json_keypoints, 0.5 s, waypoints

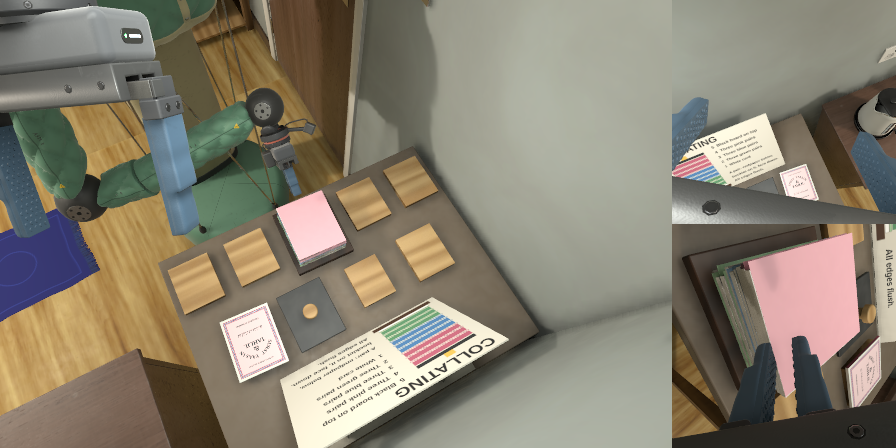R 524 45 908, 69 -18 -70, 68 -17 71, 14. L 760 -241 1591, 62 -38 -69, -67 -71 -21, 110. Base. Camera 946 -195 1859, -28 25 -93, 64 77 2
{"right": {"points": [441.1, 65.8, 992.3, 512.1, 47.7, 895.8, 535.5, 41.7, 920.2]}, "left": {"points": [685.1, -195.9, 1673.4, 716.0, -287.4, 1576.9, 803.1, -195.0, 1604.9]}, "base": [0.0, 0.0, 0.000]}

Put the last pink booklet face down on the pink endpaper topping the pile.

{"right": {"points": [438.0, 67.3, 1025.2, 515.7, 47.7, 934.3, 537.0, 42.2, 959.9]}, "left": {"points": [685.9, -195.9, 1673.0, 716.9, -287.3, 1576.5, 803.9, -194.9, 1604.5]}, "base": [0.0, 0.1, 0.000]}
